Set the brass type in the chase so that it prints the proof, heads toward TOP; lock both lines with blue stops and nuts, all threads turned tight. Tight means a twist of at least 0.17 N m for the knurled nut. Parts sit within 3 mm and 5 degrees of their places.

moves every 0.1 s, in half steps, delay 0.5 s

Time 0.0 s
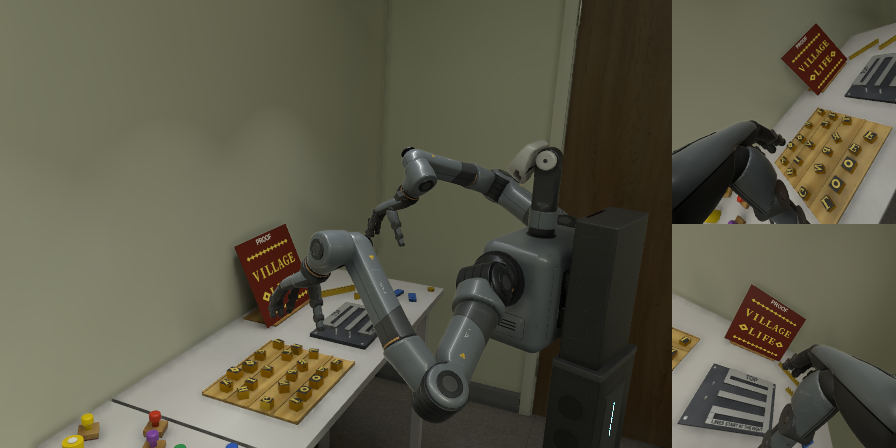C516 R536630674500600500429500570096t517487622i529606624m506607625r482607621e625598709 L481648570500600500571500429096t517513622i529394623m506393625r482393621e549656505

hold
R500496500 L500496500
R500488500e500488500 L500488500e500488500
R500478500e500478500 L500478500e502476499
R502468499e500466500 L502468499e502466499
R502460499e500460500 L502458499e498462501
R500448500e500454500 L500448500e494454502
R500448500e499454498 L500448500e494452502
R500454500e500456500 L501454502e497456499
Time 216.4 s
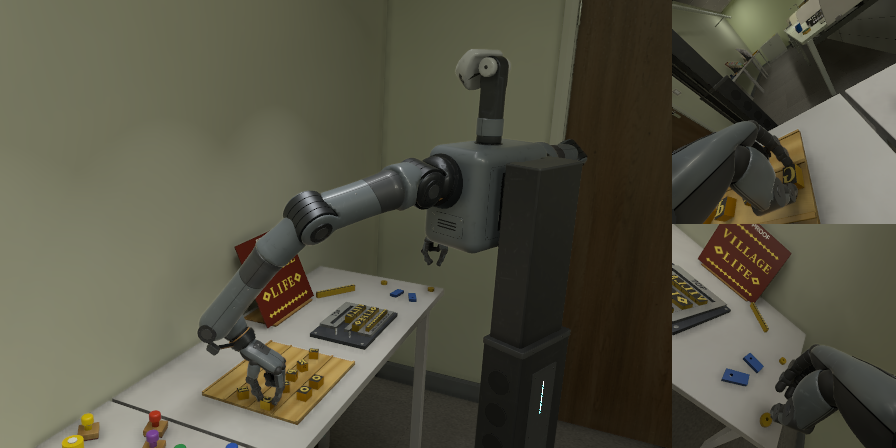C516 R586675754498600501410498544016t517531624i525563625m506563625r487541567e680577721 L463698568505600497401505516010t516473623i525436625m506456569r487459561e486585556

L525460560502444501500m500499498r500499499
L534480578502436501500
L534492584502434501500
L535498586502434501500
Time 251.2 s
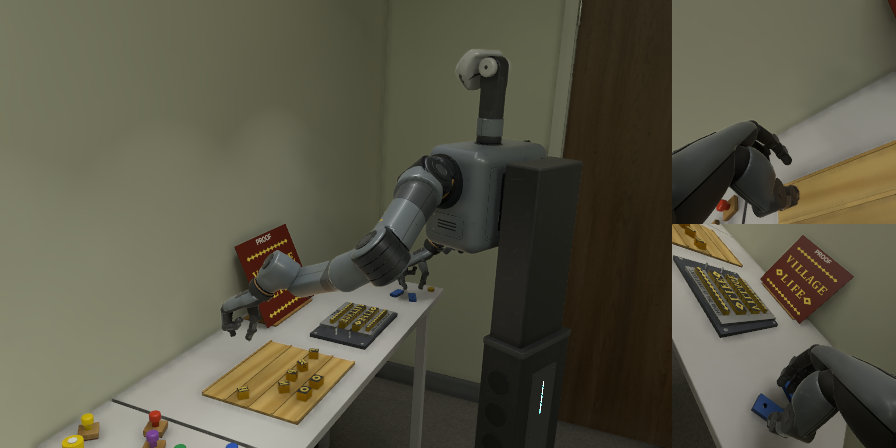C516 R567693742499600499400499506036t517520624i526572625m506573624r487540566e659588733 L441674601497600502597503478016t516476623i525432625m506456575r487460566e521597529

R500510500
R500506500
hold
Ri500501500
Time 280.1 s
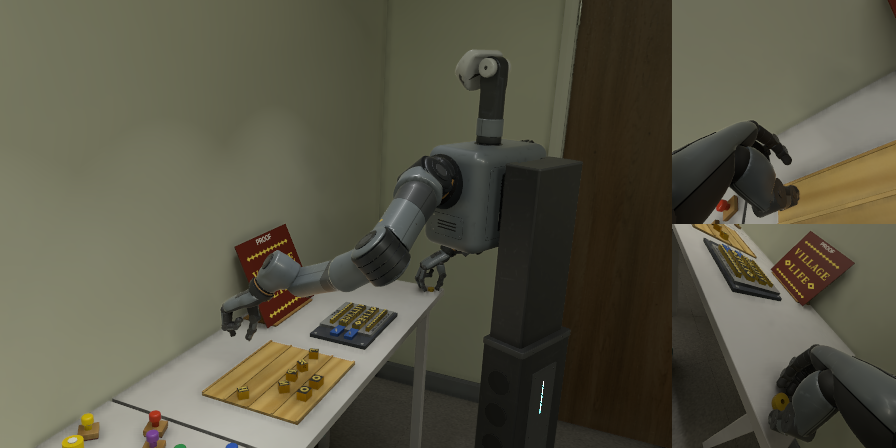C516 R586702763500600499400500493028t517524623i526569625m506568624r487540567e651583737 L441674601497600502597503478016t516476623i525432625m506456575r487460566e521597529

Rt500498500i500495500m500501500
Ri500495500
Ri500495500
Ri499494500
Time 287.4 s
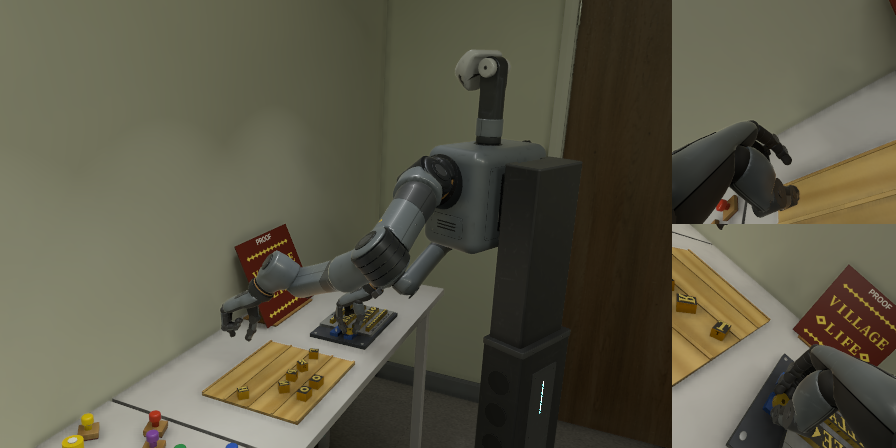C516 R511695660499600499411499546015t516529623i525559625m506562625r486543556e600624710 L441675601497600502597503478016t516476623i525432625m506456575r487460566e521597529

R505500497501516498500t500496500i500500499m500501500e482490493
R505500497500504500500t500496500i500501500m500501500
Rt500495500i501508499m500504499r500499504
R504500498t500498500i501508499m500504499r500497506
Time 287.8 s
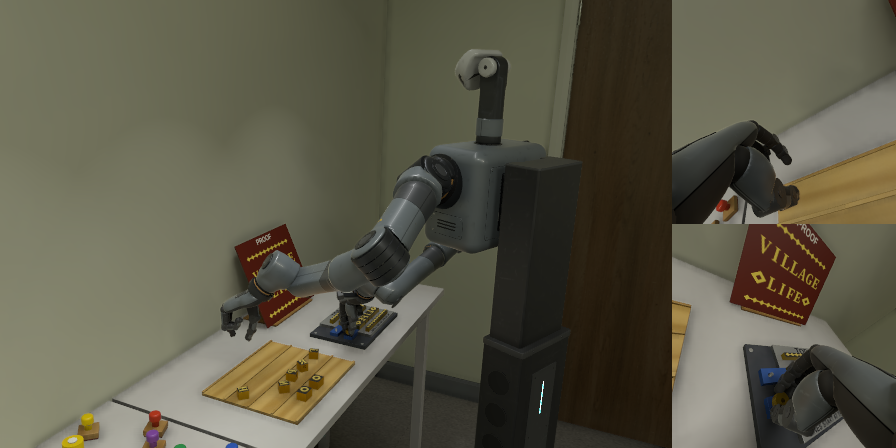C516 R511696660499600500473500596017t517530623i525561626m506564625r486543556e592632689 L441675601497600501597503478016t516476623i525432625m506456575r487460566e521597529

Rt501499500i501507499r500498507
Ri500502500m500501500r500499506
R500500500500492500500i500499500m500499500r500500505
R497502503500452500500i500498500e504480558
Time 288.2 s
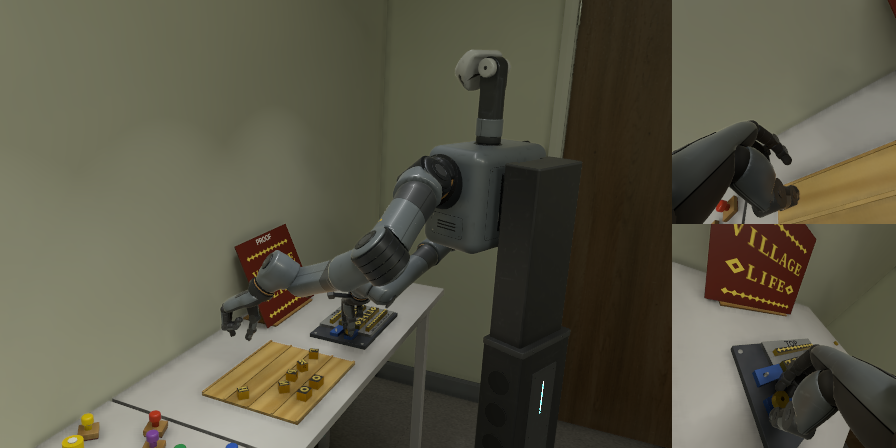C516 R511696660500600501485499599023t516526623i525564626m506567626r486543556e587629685 L441674602497600501597503478016t516476623i525432625m506456575r487460566e521597529

R498504506499408502500i500498500
R502504507499388502500t500501500e520450616
R505502504499386502500
R504500501500388500500e514428595
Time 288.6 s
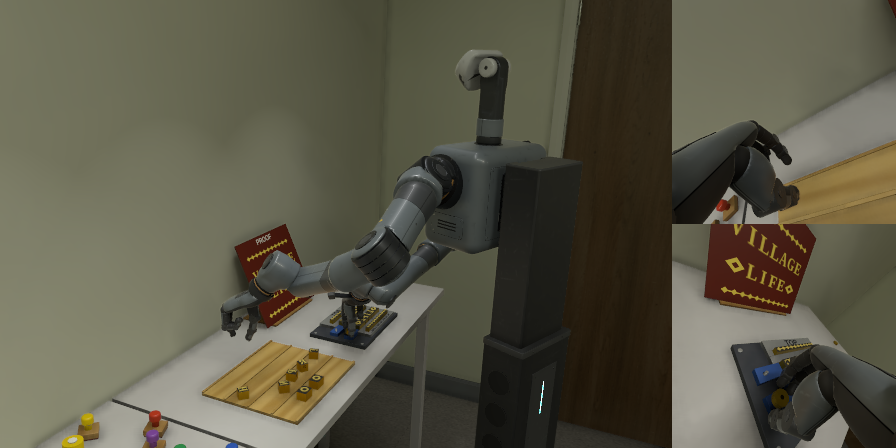C516 R511696659500600501485499599030t517524623i526571625m506570625r487540564e587629685 L441674601497600502597503478016t516476623i525432625m506456575r487460566e521597529

R501498498498388499500
R500498500497388500500e497418566
R502500501497388500500
R503500503497388500500
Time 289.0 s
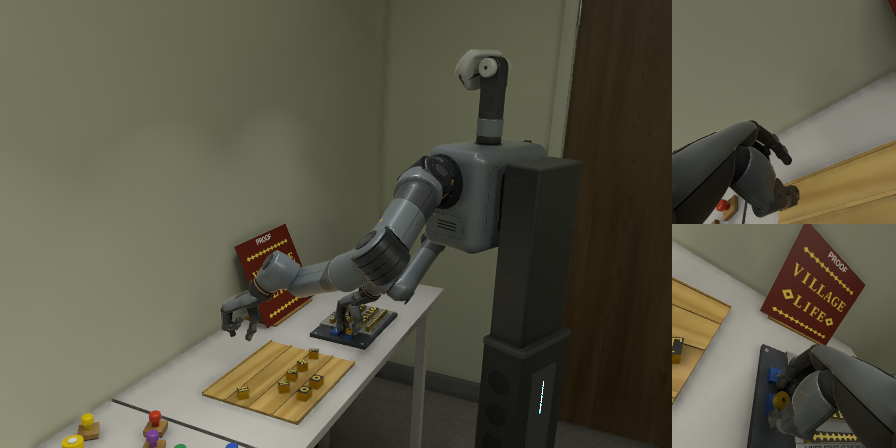C516 R511696660499600501428499569028t517524623i526569625m506569625r487540566e589623702 L441674601497600501597503478016t516476623i525432625m506456575r487460566e521597529

R500498503497388500500t500502500i500498500m500497500
R499496502497388500500t500504500i500495500m500495500
R497496500497396500500t500504500m500495500e431446458
R499498502498432499500t500504500i500495500m500495500
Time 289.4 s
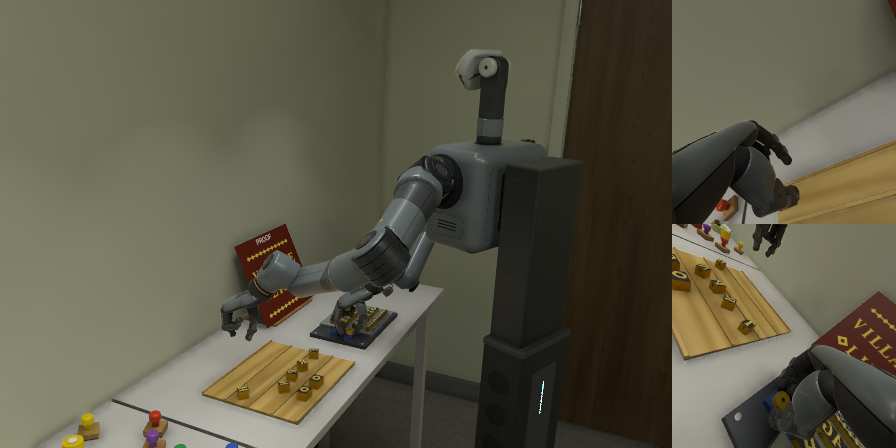C516 R512696660498600500400498494028t517525623i526569625m506569625r487540566e591607719 L441675601497600502597503478016t516476623i525432625m506456575r487460566e521597529

R500500503500478497500t500501500i500500499m500499500
R500500500500540500500t500504499i500499499m500499499r500500499
R501502498500590500500t500508498i500498499m500498498r500500497
R501500498500610500500t500510497i500497499m500497498
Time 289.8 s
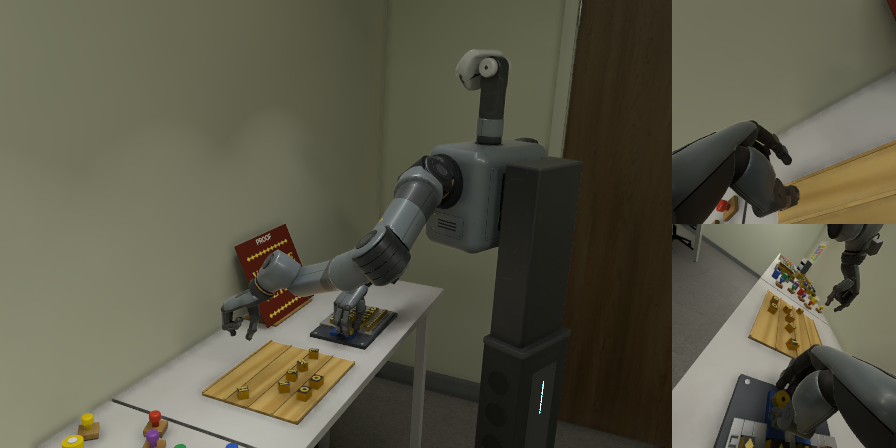C516 R512696660498600497436497423022t517527623i525566625m506566625r487540566e581591720 L441674602497600501597503478016t516476623i525432625m506456575r487460566e521597529

R503500497500612500500t502510497i500496499m500497499r500500497e567582514
R500500497500612500500r500500497
R497500497503612500500t502508498i500494499m500496499e530588465
R498498496503614500500r500500497e509584445
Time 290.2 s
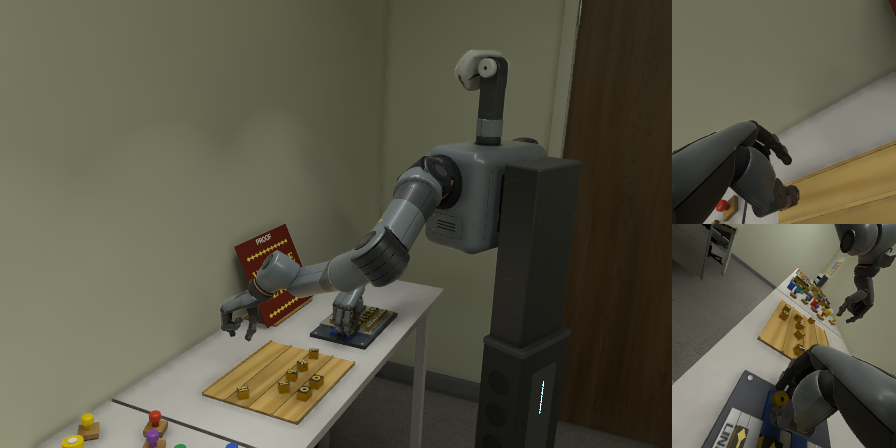C516 R512696660499600497435497424019t517528624i525564624m506563624r487540566e577588718 L441675601497600502597503478016t516476623i525432625m506456575r487460566e521597529

R498498496502612501500t502509498r500500497
R498498499503612500500e489574410
R498498499503612500500t502507498i500496499m500498499
R497498497503612500500t500503500i500499500m500499500r500500501e476550386
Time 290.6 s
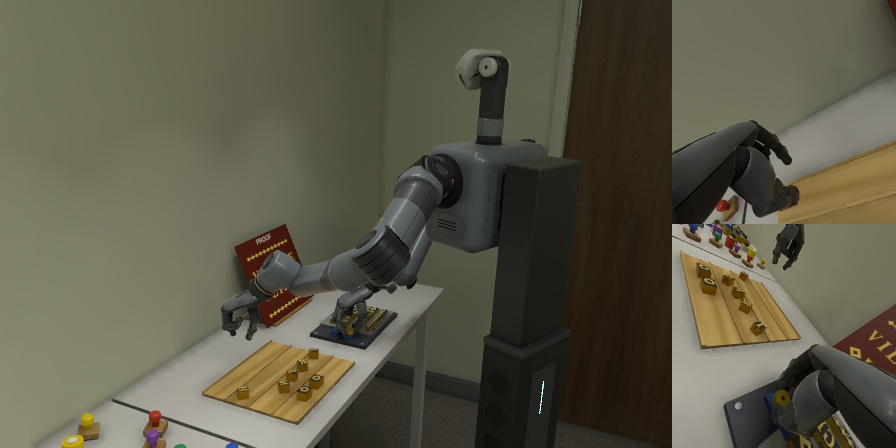C516 R512697660499600498400499496016t516530623i525563624m506562623r487541562e591604721 L441674601497600501597503478016t516476623i525432625m506456575r487460566e521597529

R500498497503606500500t500499500i500501500m500501500e463522398
R500498497503570500500i500502500m500502500
R498498499501520498500t500498500i500502500m500502500e484496482
R500498500500460500500t500497500i500502500m500502500
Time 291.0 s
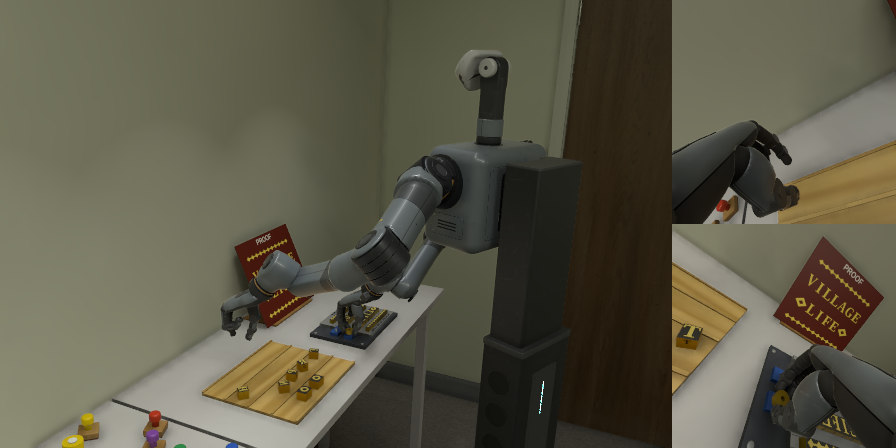C516 R511697660499600500430500571016t516530623i525563624m506561623r487541559e592621707 L441674601497600501597503478016t516476623i525432625m506456575r487460566e521597529

R502498501499410502500i500502500
R504498501499390502500
R503500500499388502500m500501500r500500501
R500500500499388502500t501499500i500501500m500503500r500500504e514432592
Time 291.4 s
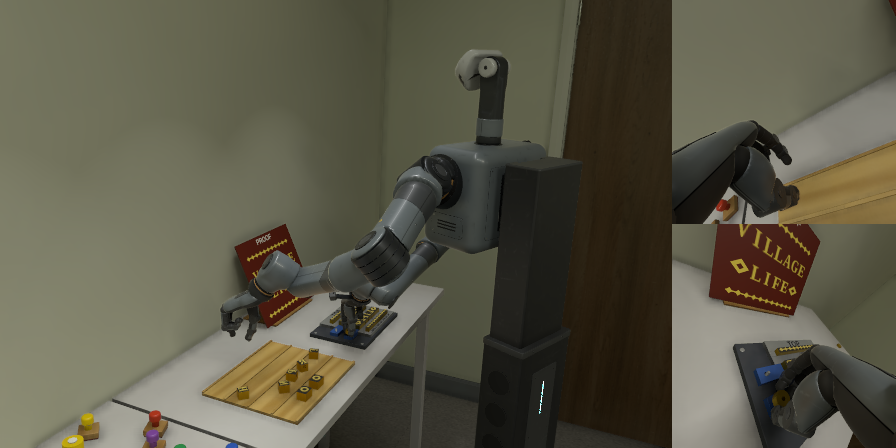C516 R511697660500600501483499599019t516529623i525565624m506564624r487541560e586628688 L441675601497600502597503478016t516476623i525432625m506456575r487460566e521597529

R500500500498388499500i500502500r500500505
R502500501498390499500r500500505e497418563
R502498501497390500500t500499500m500501500
R500498503497388500500r500500502
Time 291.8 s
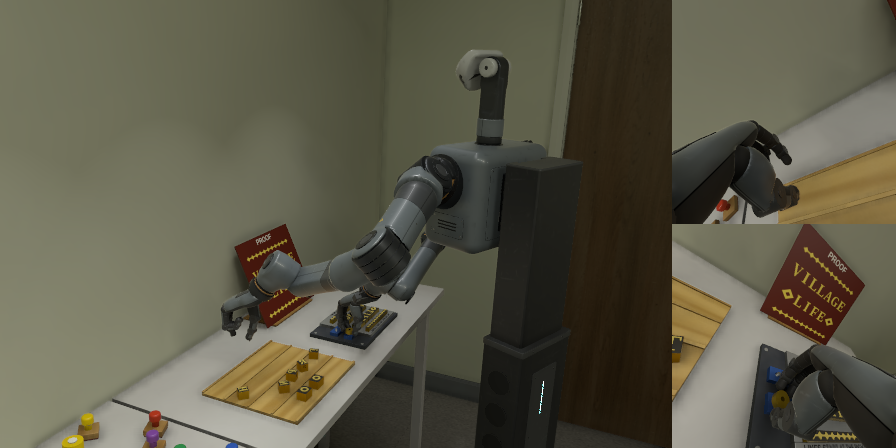C516 R512696660499600501428499569023t516526623i525567624m506565624r487541560e589622703 L441674601497600501597503478016t516476623i525432625m506456575r487460566e521597529

R499498502497388500500t500502500i500499500m500498500
R496498502497388500500t500504500i500496500m500496500
R496498502497396500500e432448456
R496498502498434499500t500503500i500496500m500496500
